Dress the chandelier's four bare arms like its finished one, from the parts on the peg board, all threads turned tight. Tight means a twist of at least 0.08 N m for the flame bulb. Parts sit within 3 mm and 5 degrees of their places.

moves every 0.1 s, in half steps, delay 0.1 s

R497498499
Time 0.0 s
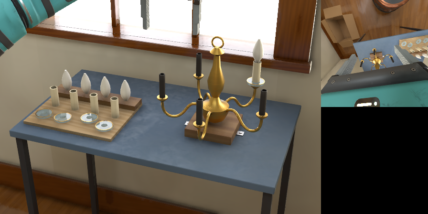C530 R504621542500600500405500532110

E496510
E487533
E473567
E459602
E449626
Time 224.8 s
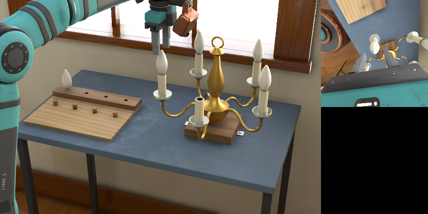C530 R497664616500600500548500588051

R408492557500470500500
R391510568500462500500
R381524573500456500500
R381532575500454500500
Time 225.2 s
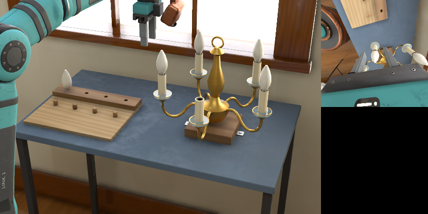C530 R486662624500600500535500594051

R383538574500452500500
R386542573500452500500
R388544570500452500500
R390546568500452500500
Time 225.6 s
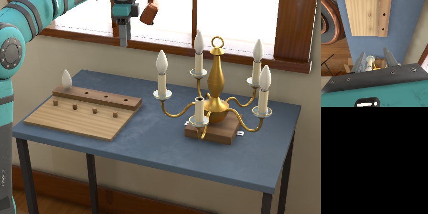C530 R470667634501600499514501599051

R393548566502450502500
R394550565502450502500
R396550565502450502500
R396554566500452500500
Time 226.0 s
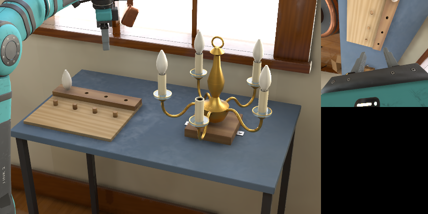C530 R451675646501600499484501599051

R394558568500452500500
R393562570500452500500
R391564568502452501500
R393568566502454501500
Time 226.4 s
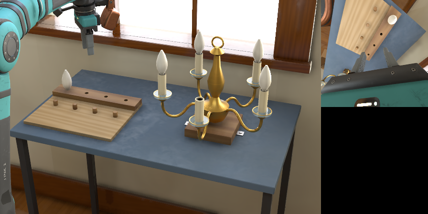C530 R435684657501600499459501591051

R398572563501456503500
R411572556501464503500
R430568544500470503500
R456558527502482501500
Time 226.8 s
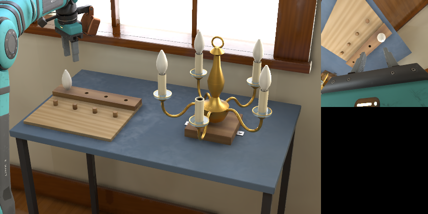C530 R419695667501600499438501579051

R477544512
R492528503500496500500
R499514499
hold
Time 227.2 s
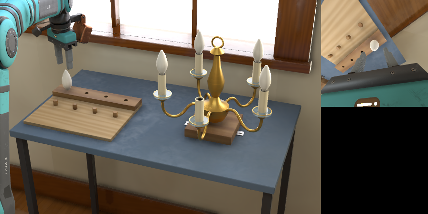C530 R413704671500600500432500573051

hold
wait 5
R504496498
hold
hold
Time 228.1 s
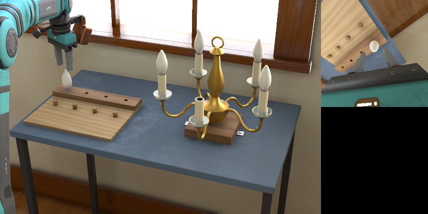C530 R413705671500600499432501573051

R503498497
hold
hold
R500512497
R500530497
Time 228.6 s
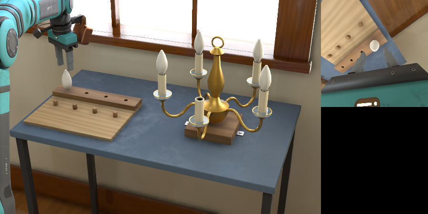C530 R414705671500600499432501573051

R500556497
R500572497
R500578497
R501572499
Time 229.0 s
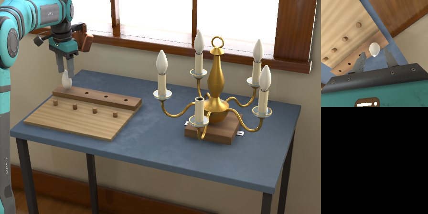C530 R414713671500600499432501573051

R501558499
R501544499
R500526497
hold
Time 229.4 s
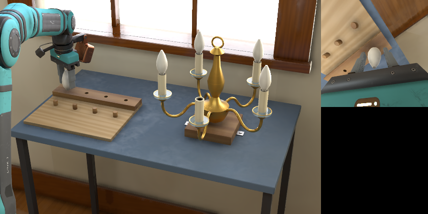C530 R414722671500600499432501573051

R500502497
R501498499503500500480
R501498499
hold
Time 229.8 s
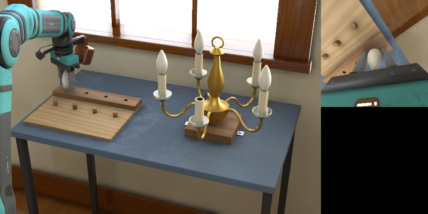C530 R414724671500600500432500573035

R500498497500500500500
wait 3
R500480497
R500460497
R503436497500498500500
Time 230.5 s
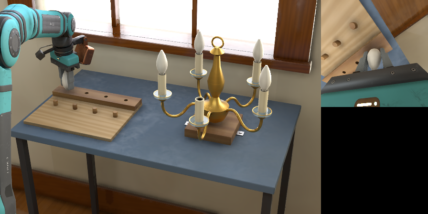C530 R414724671500600500432500573034

R505422491500496500500
R520412472500490500500
R537408450500484500500
R557408427500478500500
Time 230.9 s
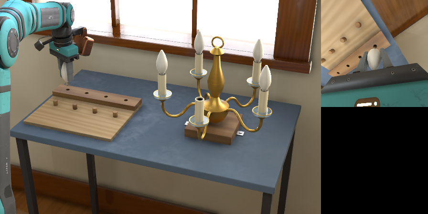C530 R414714670500600500430500572034

R571414410500474500500
R580424401500470500500
R586430397500470500500
R589438396500468500500
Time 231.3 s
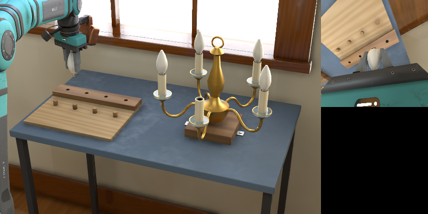C530 R424700658500600500422500562034

R592440396500466500500
R596444395499464498500
R599448396499464498500
R600450399499464498500
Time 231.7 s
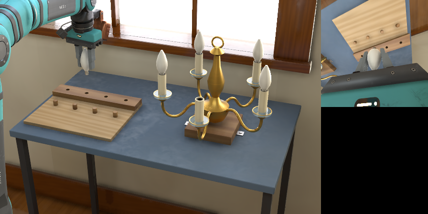C530 R438691642500600501412499547034

R601452399500464500500
R604456401500462500500
R605458401500462500500
R608460401499462498500
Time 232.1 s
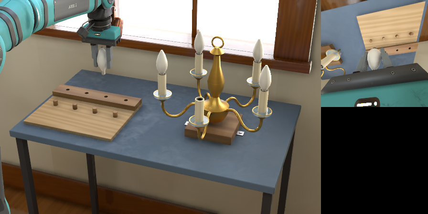C530 R454684626500600501404499529034

R608460404500462498500
R610462404498462498500
R612464406498462498500
R613466408498462498500
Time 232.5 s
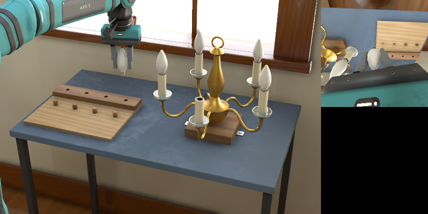C530 R471678612500600501400499509034

R615468408500464498500
R616470410500464498500
R618472412500466498500
R621476415498466500500
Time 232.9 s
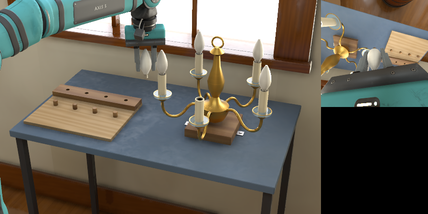C530 R489673598500600501401500489034

R621480417498468500500
R623486420498470500500
R621494422499472498500
R608506432499476498500
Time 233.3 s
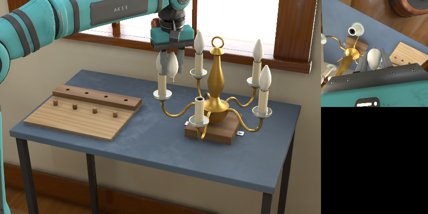C530 R505670586499600500404499473034

R588518446501480498500
R558528467
R531530483
R509522493498496499500
